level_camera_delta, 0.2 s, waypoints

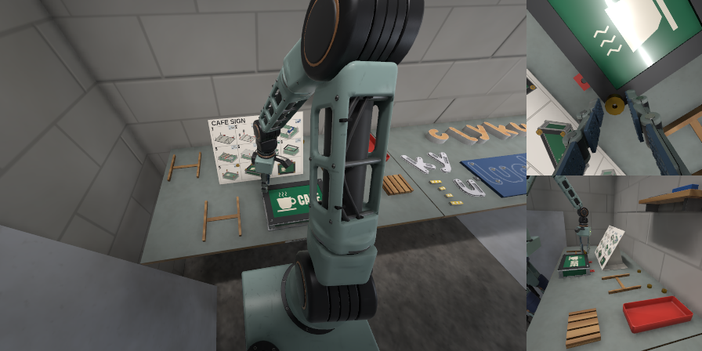R 10 601 449, 0 100 0, -21 0 -98, 35. Base. Head -8 50. Camera 691, 0 77 64, 100 0 0

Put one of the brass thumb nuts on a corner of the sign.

R499500500499458500504 B500500500
